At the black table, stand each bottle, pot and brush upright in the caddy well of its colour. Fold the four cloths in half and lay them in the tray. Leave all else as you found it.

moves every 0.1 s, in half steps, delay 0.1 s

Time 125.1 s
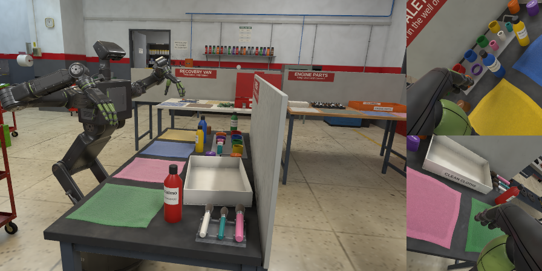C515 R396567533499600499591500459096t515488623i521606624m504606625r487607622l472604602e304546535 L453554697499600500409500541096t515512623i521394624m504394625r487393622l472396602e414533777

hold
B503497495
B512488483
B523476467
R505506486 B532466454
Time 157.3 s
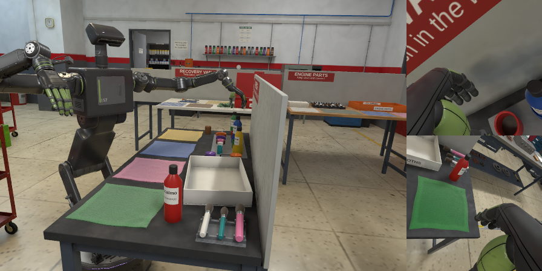C515 R373549492499600500578501438096t515488623i521606624m504606625r487607622l472604602e283529516 L555570693499600500400499503052t515487624i521420625m504420625r488419621l473418609e460539717

L502498595502490500500
L501498591502490500500
L501498584500490500500
L499496577500490498500
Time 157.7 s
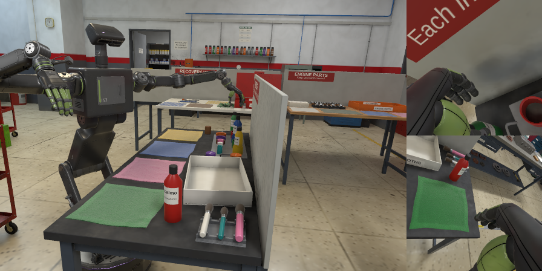C515 R373549492499600500578501438096t515488623i521606624m504606625r487607622l472604602e283529516 L555570711499600500400499496052t515487624i521420625m504420625r488419621l473418609e457535720

L499502562500492498500
L500506548502494500500
L499516527
L499524511
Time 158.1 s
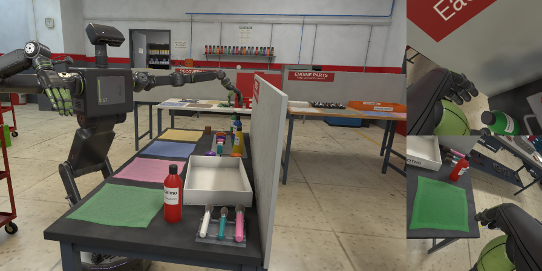C515 R373549493499600500578500438096t515488623i521606624m504606625r487607622l472604602e283529516 L555572724500600500400500491052t515487624i521420625m504420625r488419621l473418609e456532722

L499524502
L500516500
L500506498
hold
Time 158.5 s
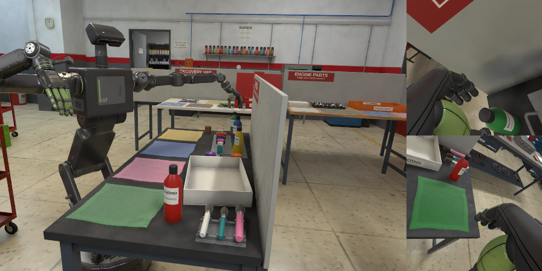C515 R373549493499600500578501438096t515488623i521606624m504606625r487607622l472604602e283529516 L555576725500600500400500491052t515487624i521420625m504420625r488419621l473418609e455532722

hold
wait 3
L500498498
hold
hold
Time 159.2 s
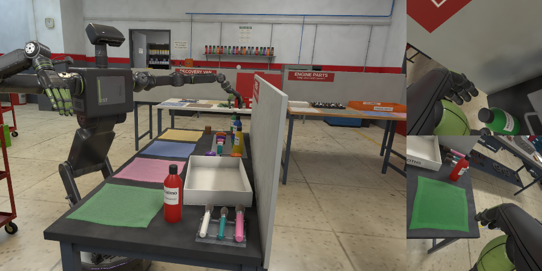C515 R373549493499600500578500438096t515488623i521606624m504606625r487607622l472604602e283529516 L556577725500600500400500491052t515487624i521420625m504420625r488419621l473418609e456532722

L498496499
hold
L498498499
L500506500
L502514501
L503522503
L503524503
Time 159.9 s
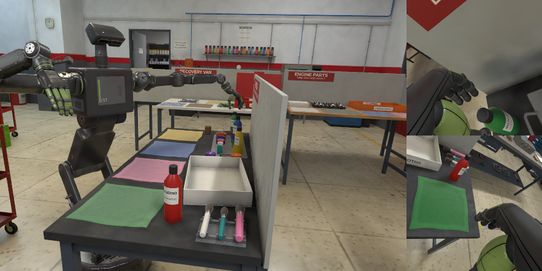C515 R373549493499600500578500438096t515488623i521606624m504606625r487607622l472604602e283529516 L556578725500600500400500491052t515487624i521420625m504420625r488419621l473418609e456533722

L502524501
L500522500
L498518499
L498512499
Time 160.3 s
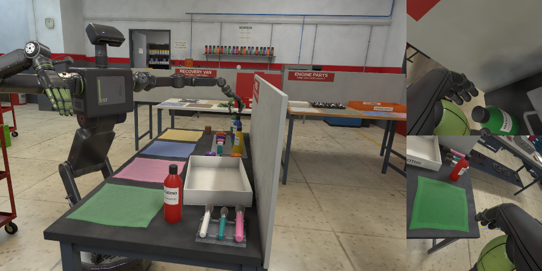C515 R373549493499600500578501438096t515488623i521606624m504606625r487607622l472604602e283529516 L557584725500600500400500491052t515487624i521420625m504420625r488419621l473418609e457534721

L498504500
hold
L498498499
hold
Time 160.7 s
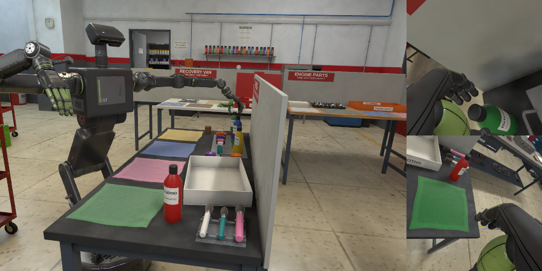C515 R373549493499600500578501438096t515488623i521606624m504606625r487607622l472604602e283529516 L556586726500600500400500491052t515487624i521420625m504420625r488419621l473418609e456534721

Lt500494500i500505500m500505500r500505500l500506500
hold
Lm500505500r500505500l500506500
Lt500496500i500504500m500505500r500505500l500506500
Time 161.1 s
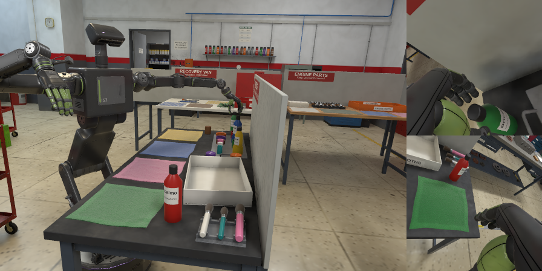C515 R373549493499600500578501438096t515488623i521606624m504606625r487607622l472604602e283529516 L556586725500600501400500491045t515483624i521423625m504423625r488423621l473422609e456534721

Lt500497500i500504500m500505500r500505500l500506500
Lt500497500i500504500m500505500r500505500l500505500
Lt500497500i500504500m500505500r500504500l500505500
Lt500497500i500504500m500505500r500504500l500505500
